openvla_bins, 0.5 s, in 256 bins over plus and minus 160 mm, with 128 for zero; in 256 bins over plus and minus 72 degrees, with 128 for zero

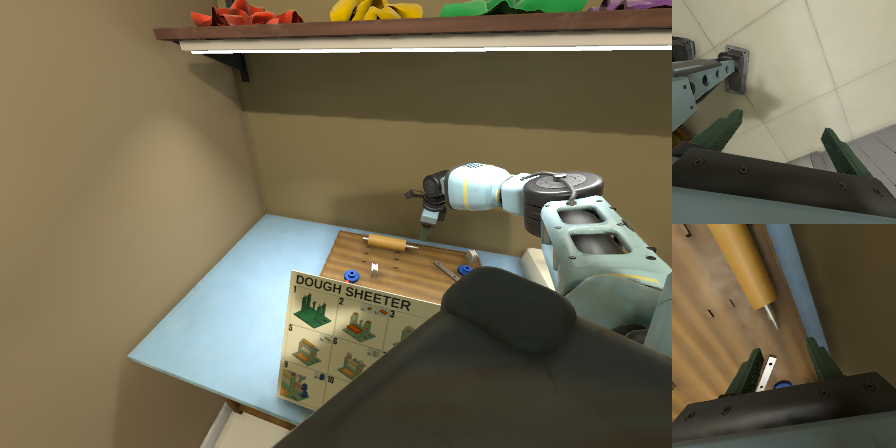R 325 28 816, 7 72 69, 44 -65 62, 60. L -256 997 376, 1 81 59, -83 33 -44, 110. Base. Camera 1443, 0 -81 -59

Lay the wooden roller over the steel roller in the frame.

128 128 128 128 128 128 140 128 128 128 128 128 128 255 132 134 143
